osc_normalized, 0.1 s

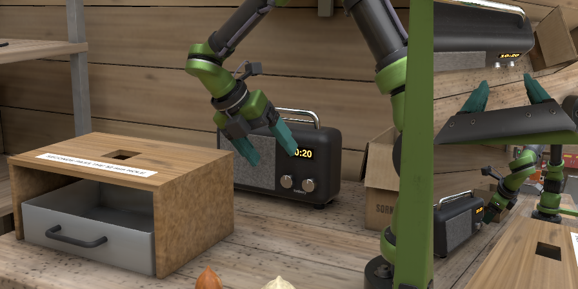R 338 -202 128, -35 -49 -80, -93 4 37, 75. Camera -169 811 431, 51 -82 -25, -85 -52 -2

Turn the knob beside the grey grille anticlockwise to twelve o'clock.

[-0.001, 0.076, 0.047, -0.066, -0.056, 0.026, -1.00]
